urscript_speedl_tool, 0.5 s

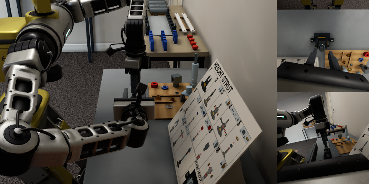R -14 464 886, -2 0 100, 100 0 2, 37. L -11 522 1038, 0 100 0, 21 0 98, 37. Base. Camera 669, 0 46 89, 100 0 0

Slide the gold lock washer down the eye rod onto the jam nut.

speedl(in_tool([0.000, 0.000, 0.000, 0.00, 0.00, 0.00]), a=5) # right
rq_move(169) # right
speedl(in_tool([-0.127, 0.178, 0.012, 0.00, 0.02, -0.92]), a=5) # left
rq_move(149) # left
set_base([0.000, 0.000, 0.000])
